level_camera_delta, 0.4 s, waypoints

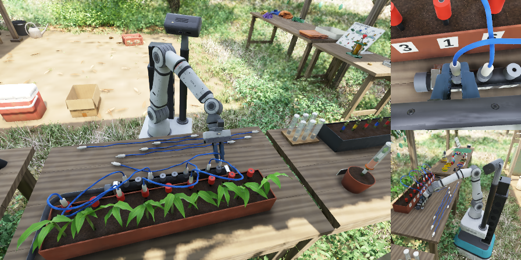R 142 627 565, 15 70 -70, -98 -1 -22, 12. Base. Camera 726, 4 64 77, 100 -6 0

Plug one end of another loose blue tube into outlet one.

R500512500500500500488 B501500501
